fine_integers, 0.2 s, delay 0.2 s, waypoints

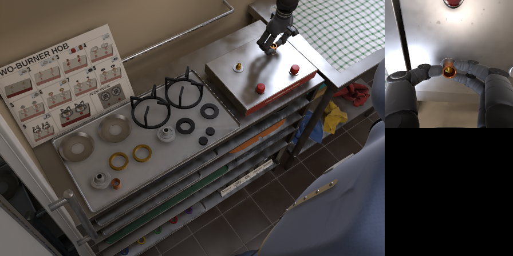R 647 -598 82, 0 0 -100, 19 98 0, 20, tips 0 -23 158, 15 19 160, -15 20 160. Base. Camera 143 457 1229, 34 -40 -85, -71 -70 4
64711,-59765,8173,3048,31261,-51,2021,0,-2336,15841,1517,1894,16017,-1517,1977,16026,0,0,0

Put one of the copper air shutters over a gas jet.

64684,-59765,8177,3020,31253,25,2830,0,-2815,15825,1517,2342,16036,-1517,2434,16028,0,12,0
